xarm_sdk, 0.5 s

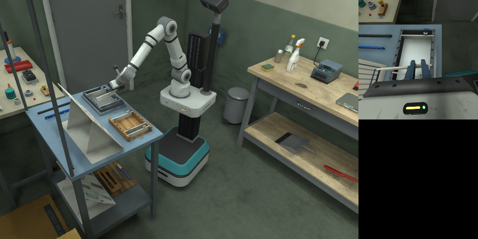R 501 -244 124, -3 -68 -73, -99 9 -5, 15. Base. Camera 1565 912 1071, -68 -41 -60, -56 83 7
arm.set_servo_cartesian([501.2, -243.5, 124.5, -176.4, -42.8, -97.8])
arm.set_gripper_position(115)
base.move(0.0, 0.0, 0.0)

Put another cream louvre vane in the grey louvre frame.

arm.set_servo_cartesian([491.7, -253.5, 96.8, -180.2, -42.4, -105.3])
arm.set_gripper_position(0)
